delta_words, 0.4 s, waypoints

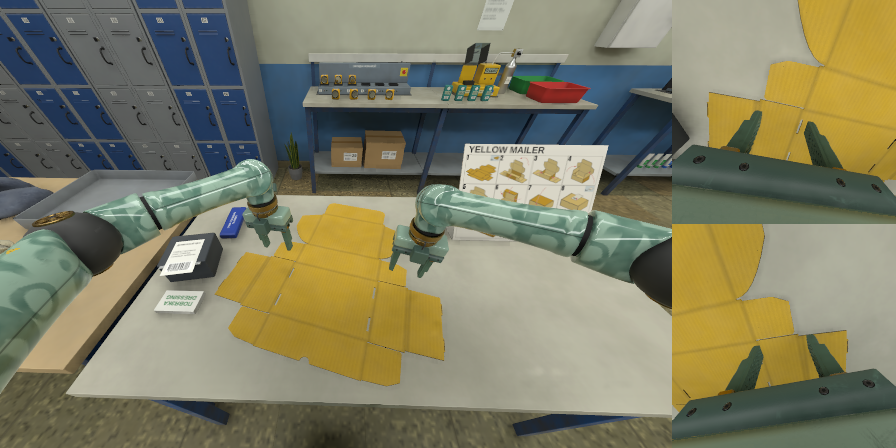R 181 473 346, -9 100 1, 96 9 -25, 62. L -165 470 429, 8 100 -3, 97 -9 -24, 60. Base. Head 5 43. Camera 1323, 0 68 74, 100 0 0

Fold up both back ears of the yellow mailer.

R left 2 down 48 away 22 cw 1 L left 2 down 52 away 35 tipaway 1 cw 2 tipright 1 B500500500
